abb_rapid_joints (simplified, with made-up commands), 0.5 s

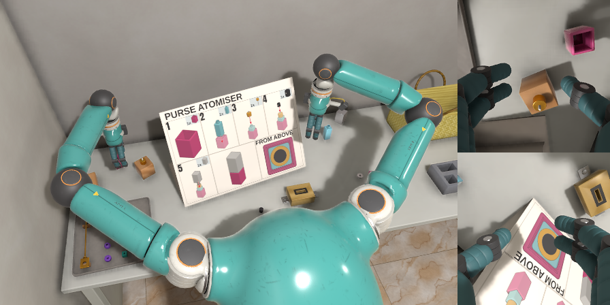R joints 125 85 -62 111 114 -106 -86, 449 -250 190, 0 1 -100, -83 56 1, 44, tips 0 -32 146, 12 29 147, -12 29 147. L joints 131 79 -95 76 -73 91 18, 592 366 111, -1 0 -100, 100 -9 -1, 51, tips 0 37 146, 12 -31 146, -12 -31 146. Torso joints 332. Base. Camera -322 236 1034, 66 -17 -73, -28 -96 -3
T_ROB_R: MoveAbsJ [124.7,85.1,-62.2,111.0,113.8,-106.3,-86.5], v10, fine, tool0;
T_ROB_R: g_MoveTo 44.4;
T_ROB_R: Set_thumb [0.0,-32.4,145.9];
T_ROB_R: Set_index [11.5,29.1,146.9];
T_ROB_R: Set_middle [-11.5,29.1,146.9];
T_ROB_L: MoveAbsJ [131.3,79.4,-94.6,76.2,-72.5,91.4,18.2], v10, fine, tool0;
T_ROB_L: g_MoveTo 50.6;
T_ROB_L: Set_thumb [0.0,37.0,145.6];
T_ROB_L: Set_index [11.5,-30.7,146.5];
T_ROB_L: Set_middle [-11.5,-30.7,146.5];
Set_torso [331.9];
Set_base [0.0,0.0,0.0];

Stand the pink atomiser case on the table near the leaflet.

T_ROB_R: MoveAbsJ [114.9,86.9,-65.4,94.5,102.6,-101.1,-131.3], v300, fine, tool0;
T_ROB_R: g_MoveTo 39.0;
T_ROB_R: Set_thumb [0.0,-29.3,145.2];
T_ROB_R: Set_index [11.5,28.1,146.1];
T_ROB_R: Set_middle [-11.5,28.1,146.1];
T_ROB_L: MoveAbsJ [126.0,68.1,-95.3,52.0,-72.2,89.9,20.0], v200, fine, tool0;
T_ROB_L: g_MoveTo 47.9;
T_ROB_L: Set_thumb [0.0,33.2,145.3];
T_ROB_L: Set_index [11.5,-31.8,146.2];
T_ROB_L: Set_middle [-11.5,-31.8,146.2];
Set_base [-0.1,-0.2,0.0];
